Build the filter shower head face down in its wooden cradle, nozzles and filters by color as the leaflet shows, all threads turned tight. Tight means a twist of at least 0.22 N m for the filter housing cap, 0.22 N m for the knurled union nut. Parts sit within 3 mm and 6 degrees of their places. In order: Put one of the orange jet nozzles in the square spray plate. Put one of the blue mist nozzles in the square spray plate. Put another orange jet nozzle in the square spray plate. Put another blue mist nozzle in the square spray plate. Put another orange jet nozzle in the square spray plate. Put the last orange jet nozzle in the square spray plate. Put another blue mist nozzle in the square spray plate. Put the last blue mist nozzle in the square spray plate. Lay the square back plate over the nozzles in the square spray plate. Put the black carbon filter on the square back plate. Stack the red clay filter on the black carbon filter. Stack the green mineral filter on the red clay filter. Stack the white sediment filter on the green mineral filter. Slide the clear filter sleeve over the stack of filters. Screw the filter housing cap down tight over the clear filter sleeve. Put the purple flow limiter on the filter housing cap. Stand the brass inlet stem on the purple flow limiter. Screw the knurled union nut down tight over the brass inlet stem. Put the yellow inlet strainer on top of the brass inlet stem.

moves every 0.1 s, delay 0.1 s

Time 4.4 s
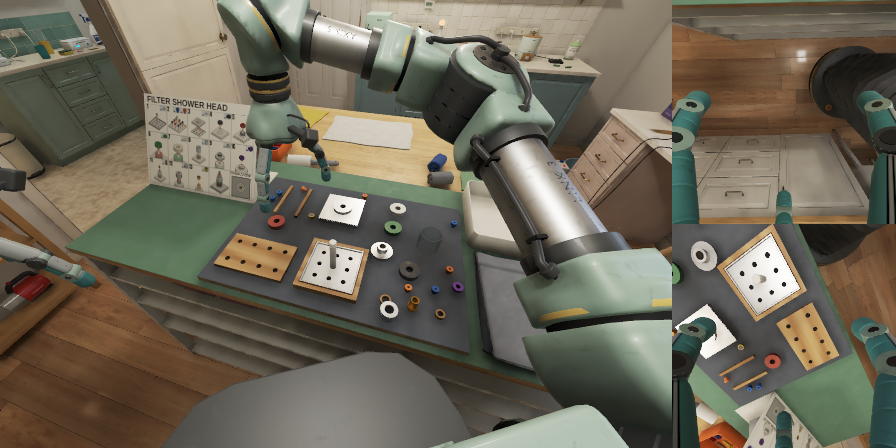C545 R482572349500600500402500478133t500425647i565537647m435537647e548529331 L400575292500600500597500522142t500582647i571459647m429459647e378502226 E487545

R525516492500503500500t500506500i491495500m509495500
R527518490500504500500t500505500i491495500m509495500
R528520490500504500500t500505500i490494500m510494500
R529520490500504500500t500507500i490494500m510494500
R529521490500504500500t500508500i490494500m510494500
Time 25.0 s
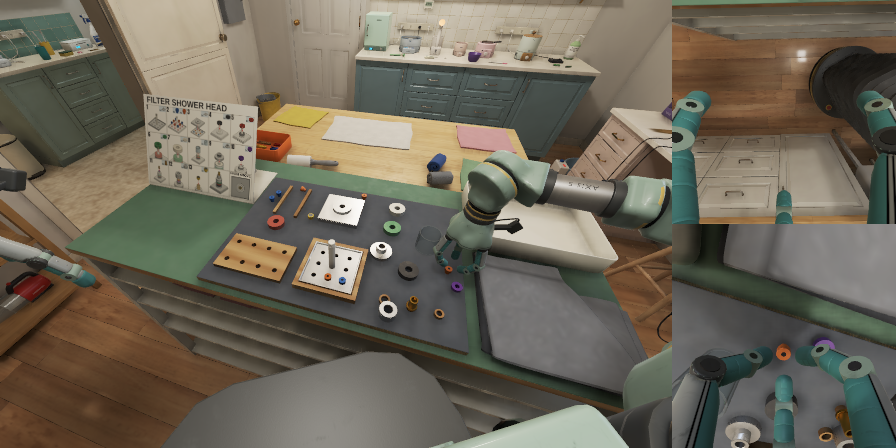C545 R575624342500600500453500412026t500479646i518511646m482511647e631557299 L400575292500600500597500522142t500582647i571459647m429459647e377502226 E487545

hold
hold
hold
R500508499
R500516499
R500519499
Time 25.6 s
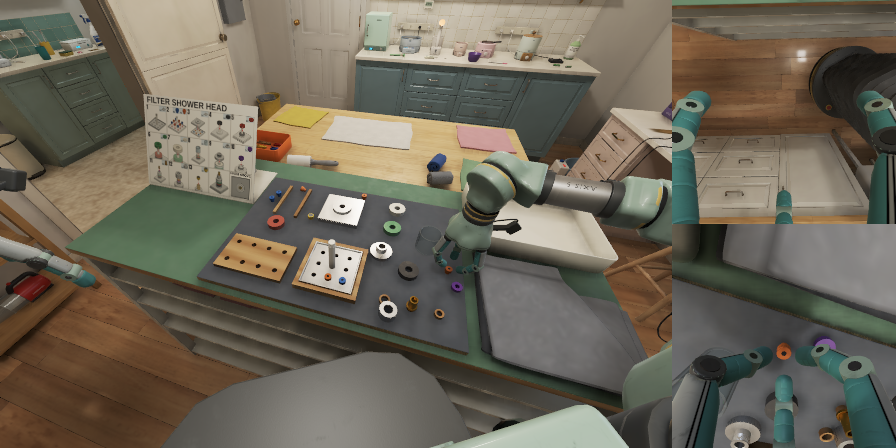C545 R575625342500600500453500412026t500479646i518511646m482511647e630557299 L400575292500600500597500522142t500582647i571459647m429459647e377502226 E487545

R500515499
R500508499
hold
hold
hold
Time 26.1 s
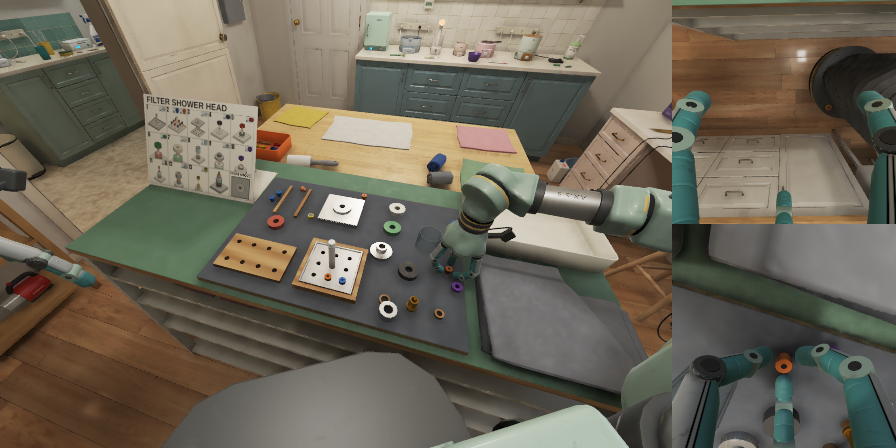C545 R575631342500600500453500412026t500479646i518511646m482511647e630559299 L400575292500600500597500522142t500582647i571459647m429459647e377502226 E487545

R500499498t500504500i497498500m504498500
R500500499t500505500i496498500m504497500
Rm504497500
R500500499t500505500i496498500m505497500
Rt500505500i496498500m505498500
Rt500505500i496498500m505498500
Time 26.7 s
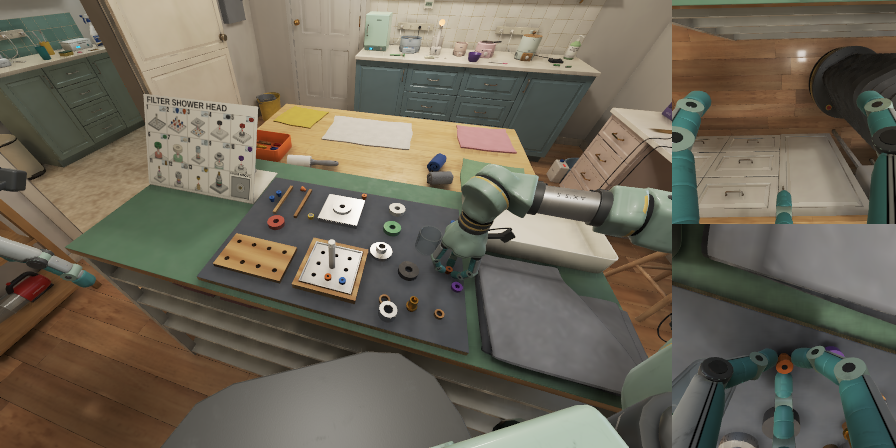C545 R575631342500600500453500412015t500485647i514508646m487507647e630559299 L400575292500600500597500522142t500582647i571459647m429459647e377502226 E487545

R500496499t500501499i498499499m503498498
R498493499t500504497i494496496m507496495
R488487499500498500500t500507495i490494494m511493493e494493509
R474483499500496500500t500509496i489494494
R458483499500492500500
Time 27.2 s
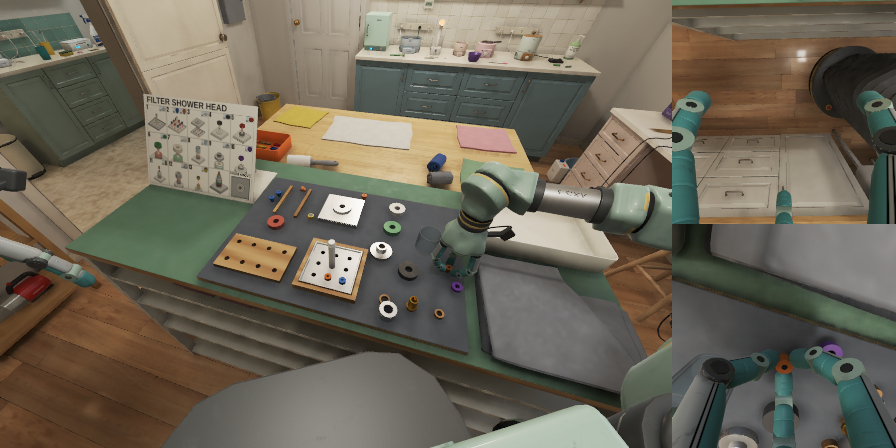C545 R573629342500600500454500411012t500486646i513507646m488506646e630559300 L400575292500600500597500522142t500582647i571459647m429459647e377502226 E487545

R446485499500490500500
R439488499500488500500i490494495
R437490499500487500500
R436492498500486500500
R436492498500486500500
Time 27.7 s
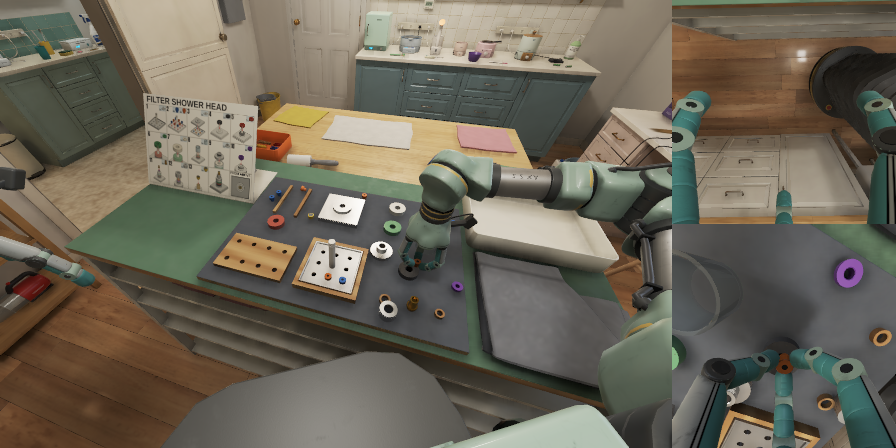C545 R551623341500600500468500405012t500486646i513508646m488506646e617557313 L400575292500600500597500522142t500582647i571459647m429459647e377502226 E487545

R436492498500487500500
R437492499500487501500
R437493499500487501500
R439496499500487501500
R447503498500490500500
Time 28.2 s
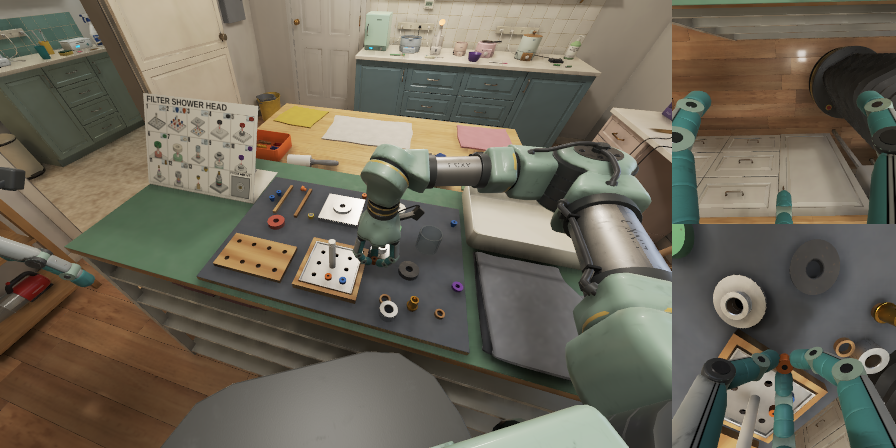C545 R525621341500600500486500401012t500486646i513508646m488506646e596556327 L400575292500600500597500522142t500582647i571459647m429459647e377502226 E487545

R459509498500493500500
R476509498
hold
hold
R501499499501500501500
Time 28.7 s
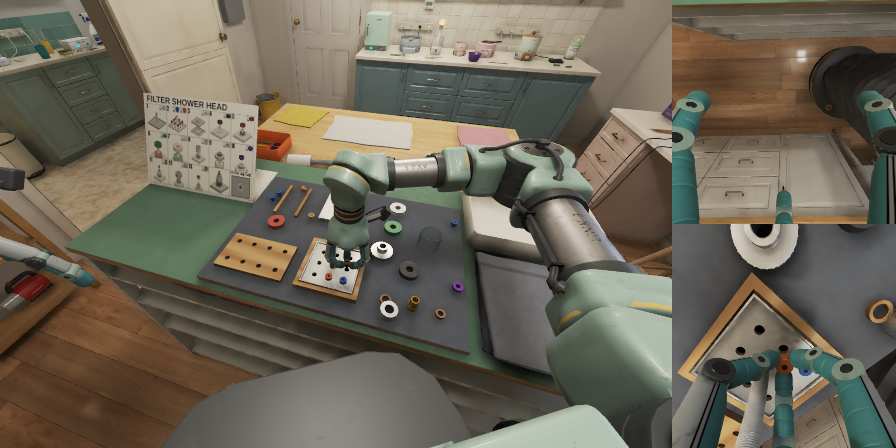C545 R511623341501600500494500400012t500486646i513508646m488506646e581558332 L400575292500600500597500522142t500582647i571459647m429459647e378502226 E487545

hold
hold
hold
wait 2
R502499500
hold
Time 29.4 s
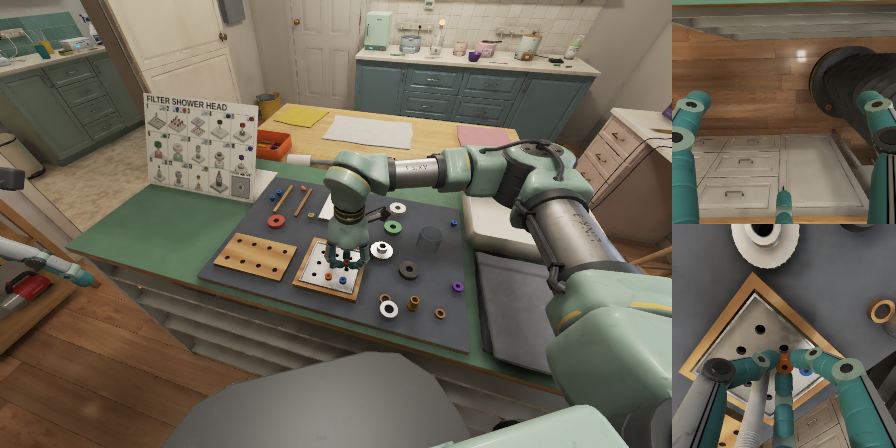C545 R511623341500600500494500400012t500486646i513508646m488506646e581558332 L400575292500600500597500522142t500582647i571459647m429459647e377502226 E487545

hold
R502499499
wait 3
R501505499
R501511499
R502514499
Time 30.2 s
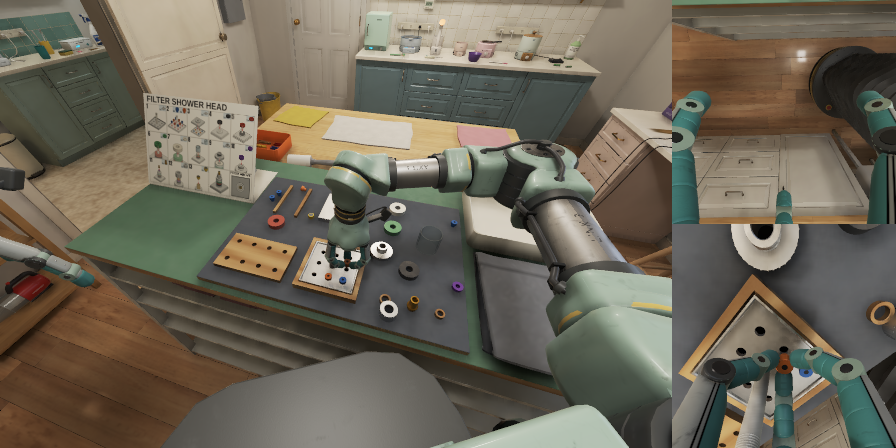C545 R511624341500600500494500400012t500486646i513508646m488506646e581558332 L400575292500600500597500522142t500582647i571459647m429459647e377502226 E487545

R501512499
R501508499
Ri490493494m509494495
hold
hold
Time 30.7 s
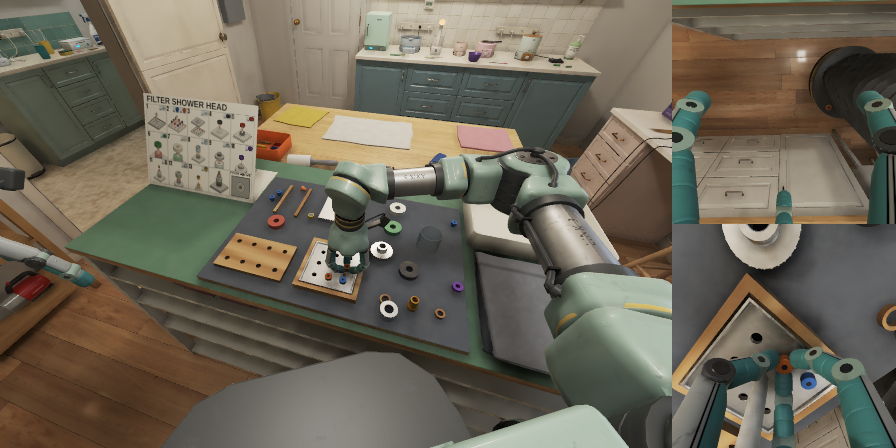C545 R511629341500600500494500400012t500486646i513507646m488506646e581561332 L400575292500600500597500522142t500582647i571459647m429459647e377502226 E487545

hold
R502498499t500504498i495497498m505497498
R502497500t500501500i500500501m501500500
R501496500t500498500i501501500m499501500
R501495499t500497500i502501500m498501500
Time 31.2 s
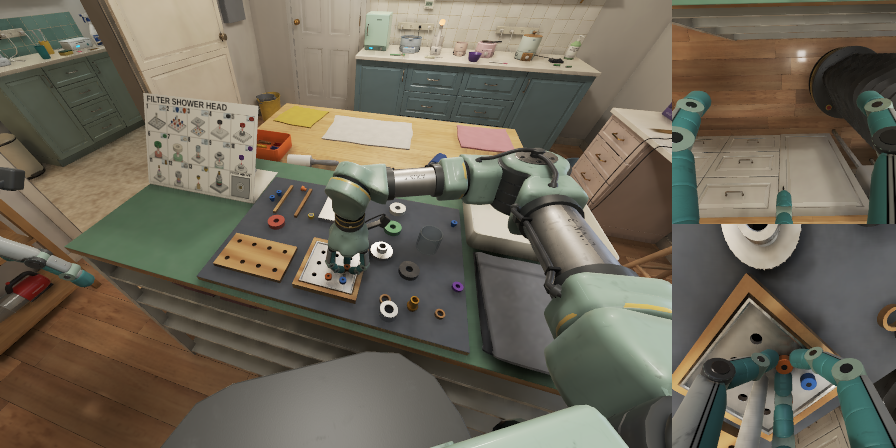C545 R512628341500600500494500400013t500486647i513508646m488506647e581561332 L400575292500600500597500522142t500582647i571459647m429459647e377502226 E487545

R501490499t500496499i503502499m497502499
R501484499t500495500i505503500m495503500
R504473501i503502500
R508464503
R521458509499503499500i501500500
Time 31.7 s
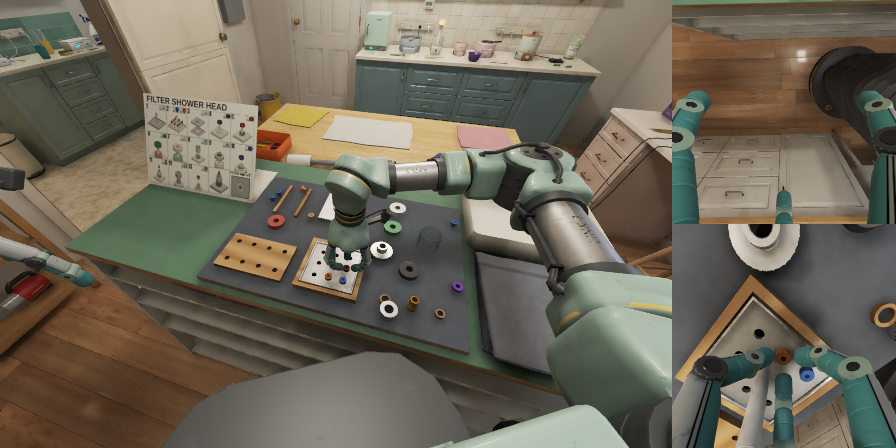C545 R512624341500600500494500400024t500480647i518510646m483509646e582558332 L400575292500600500597500522142t500582647i571459647m429459647e377502226 E487545

R534460516499507498500
R548471523499511497500
R555483527499514496500m500501500
R560494529499516495500
R561500530499517495500
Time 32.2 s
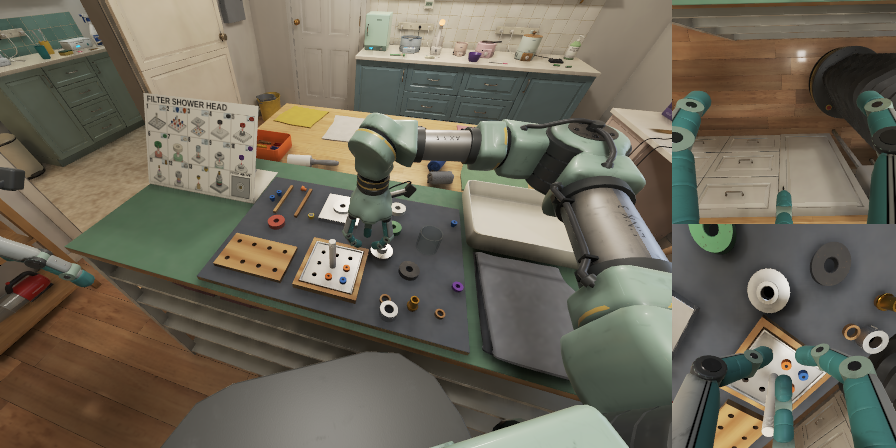C545 R525611348502600499484500401026t500479647i519510646m482510647e592549329 L400575292500600500597500522142t500582647i571459647m429459647e377502226 E487545

R561502530500518495500
R561503530500518495500
R561503530501518495500
R561503530501517495500
R560503530501517494500
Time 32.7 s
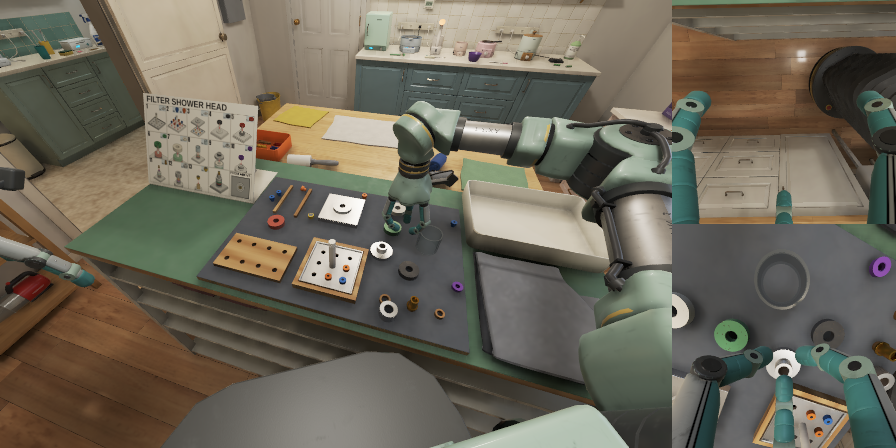C545 R550611361509600497460501408026t500479647i519510646m482511647e603547323 L400575292500600500597500522142t500582647i571459647m429459647e377502226 E487545

R560503530501517494500
R560503530501517494500
R560504530502517494500
R558509529502517494500
R555516527502515495500
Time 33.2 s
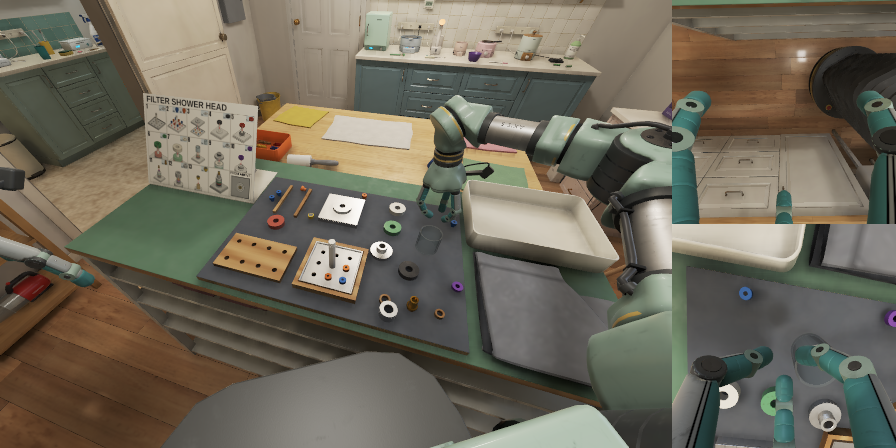C545 R574613374515599495439505421026t500479647i519510646m482511647e608548320 L400575292500600500597500522142t500582647i571459647m429459647e377502226 E487545

R543525520502511496500
R529529513
R515522506
R506512502
hold
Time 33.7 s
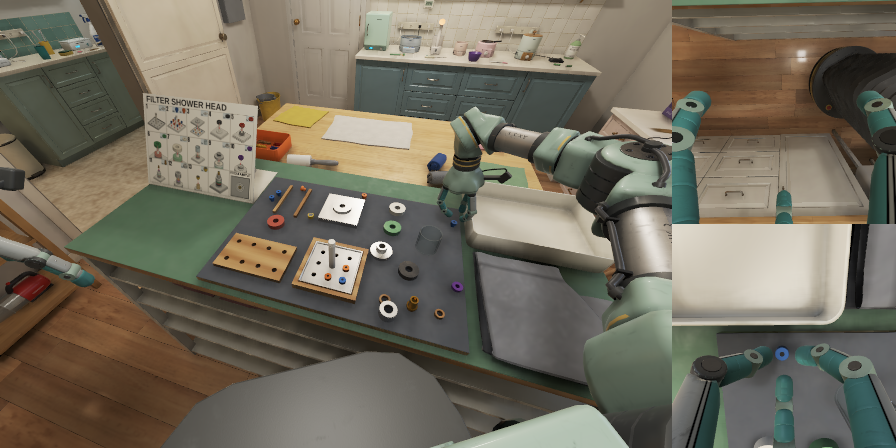C545 R591623382519598494429510431026t500479647i519510646m482511647e607553321 L400575292500600500597500522142t500582647i571459647m429459647e377502226 E487545

hold
hold
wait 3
R499498498
hold
hold
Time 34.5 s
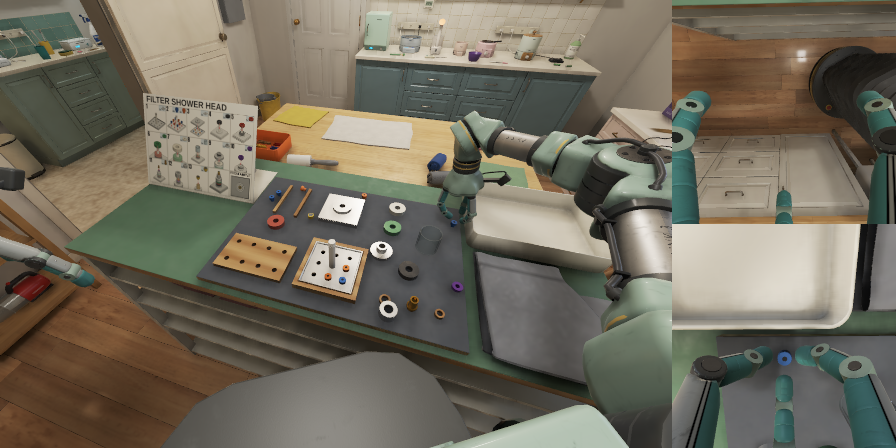C545 R591624382519598495429510430026t500479647i519510646m482511647e607554321 L400575292500600500597500522142t500582647i571459647m429459647e377502226 E487545

hold
R499508499
R498517499
R498520499
R499515499
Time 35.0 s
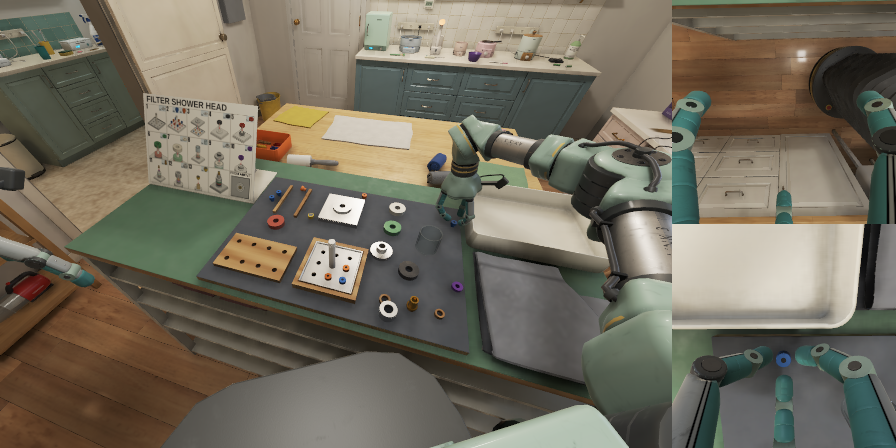C545 R591627382519598495429510430026t500479647i519510646m482511647e606555321 L400575292500600500597500522142t500582647i571459647m429459647e377502226 E487545

R500508499
hold
hold
hold
R500499499t500505500i497498500m504497500
Ri496498500
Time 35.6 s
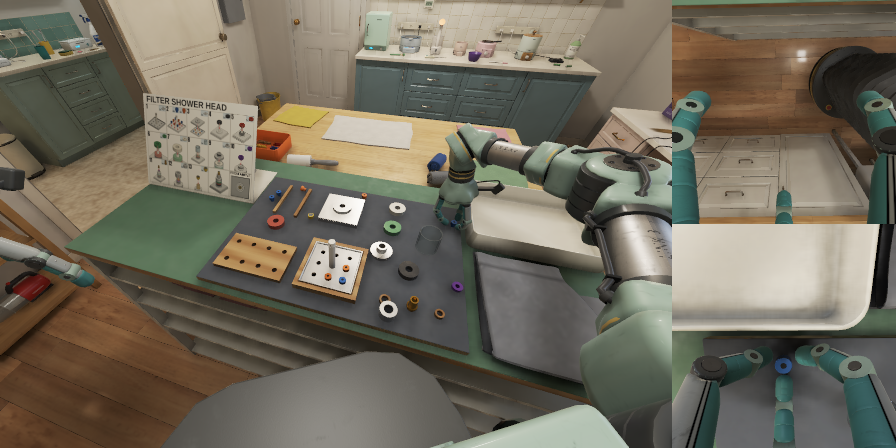C545 R590630382519598495429510430026t500479647i519510646m482511647e606557322 L400575292500600500597500522142t500582647i571459647m429459647e377502226 E487545

Rt500505500m505497500
R500499499t500505500i496498500m505497500
Rt500505500i496498500m505497500
Rt500505500i496498500m505497500
Rt500503499i497498499m504498498
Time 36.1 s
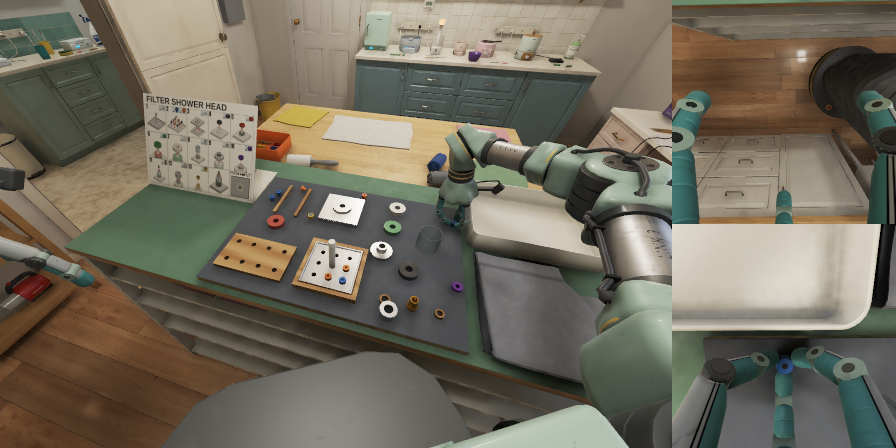C545 R590630383519598495429510430015t500486647i514508647m487507647e606557322 L400575292500600500597500522142t500582647i571459647m429459647e377502226 E487545

Rt500506497i493496496m508496495
R500497498t500509494i489494493m512493492
R499492498
R494480498500500501500
R486469497500501502500t500508496
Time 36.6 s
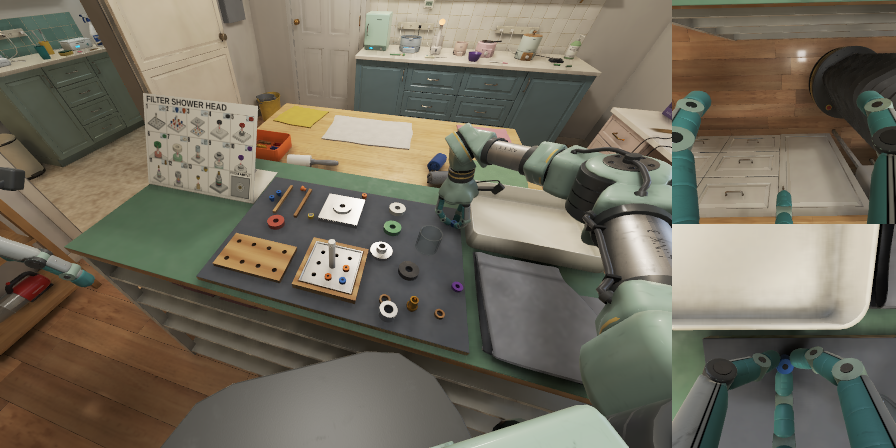C545 R590630382519598495429510430012t500487646i513508646m488507647e606557321 L400575292500600500597500522142t500582647i571459647m429459647e377502226 E487545

R470466495
R454471492501502502500
R441482490501502502500
R435490489501502503500
R434496487501502503500
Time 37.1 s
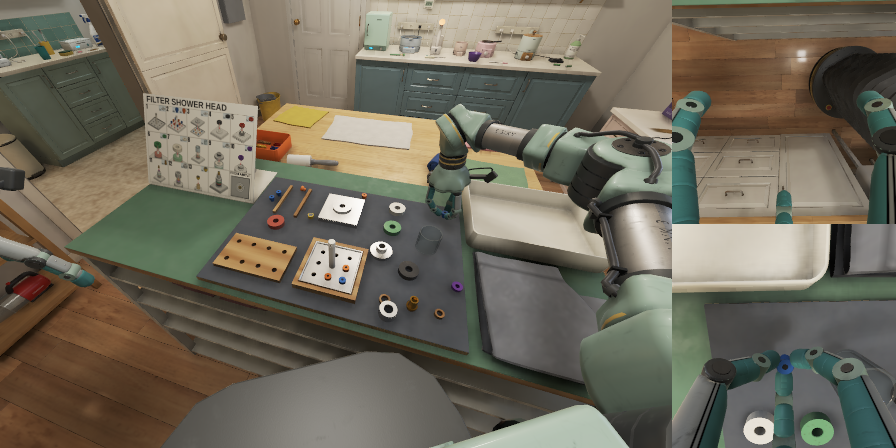C545 R577619381517598495427509432012t500487646i513508646m488507647e603551323 L400575292500600500597500522142t500582647i571459647m429459647e377502226 E487545

R434499484
R436499480501502503500
R437499476
R439499471501502503500
R440499467501502503500
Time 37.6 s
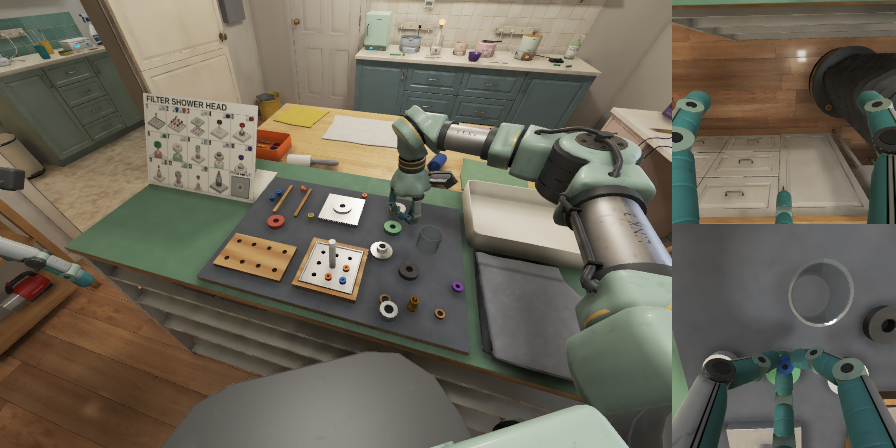C545 R551619374513599496425508434012t500487646i513508646m488507647e594552328 L400575291500600500597500522142t500582647i571459647m429459647e377502226 E487545

R443500463500502503500
R445499461500502504500
R448501459
R450503459501502503500
R458510464501501503500
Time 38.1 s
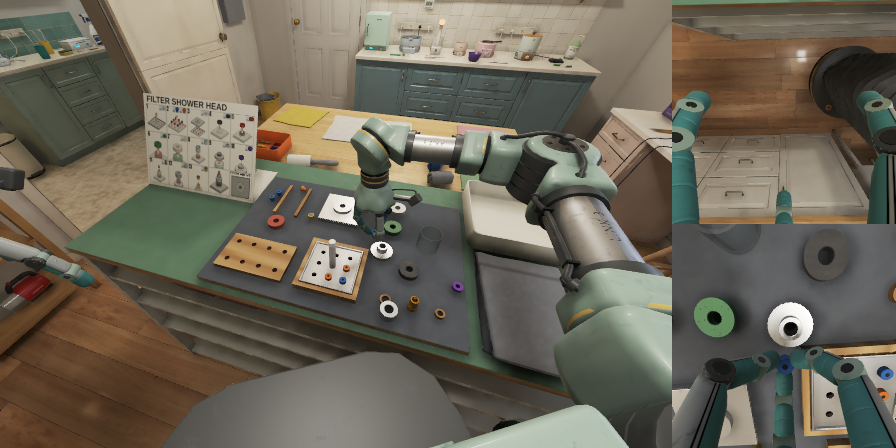C545 R527619360509600497423505436012t500487646i513508646m488507647e585555331 L400575291500600500597500522142t500582647i571459647m429459647e377502226 E487545

R467513472
R481512483500501502500
R491506492
hold
hold
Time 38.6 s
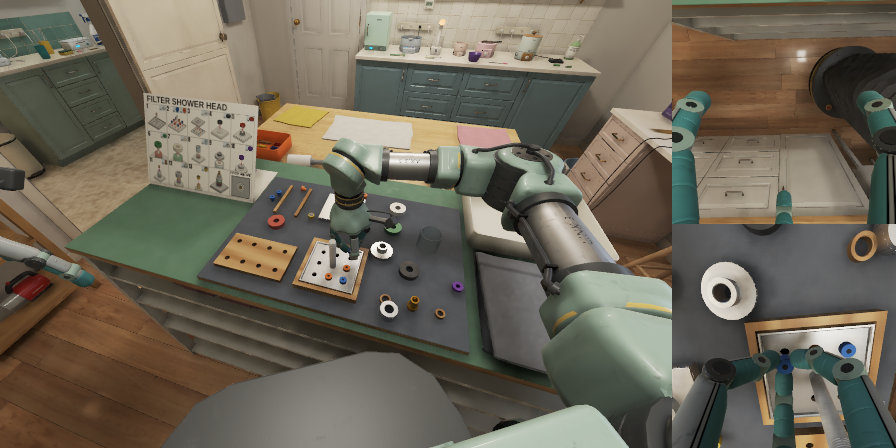C545 R514623350507600498422504437012t500487646i513508646m488507647e578560333 L400575292500600500597500522142t500582647i571459647m429459647e377502226 E487545

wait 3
R502499499
hold
hold
R502505500501500502500
R502511500501500504500
R502514500501500505500
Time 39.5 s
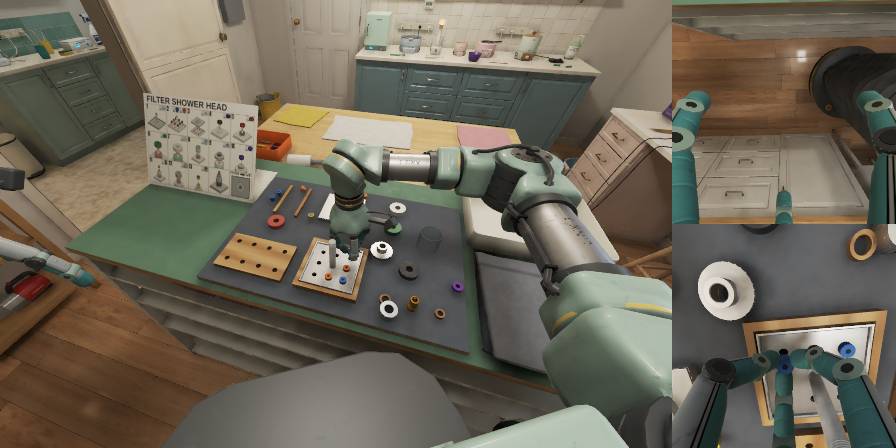C545 R514624349506600498422503437012t500487646i513508646m488507647e579561333 L400575292500600500597500522142t500582647i571459647m429459647e377502226 E487545

R502512500e504508498
R502507500
Ri491493495
hold
hold
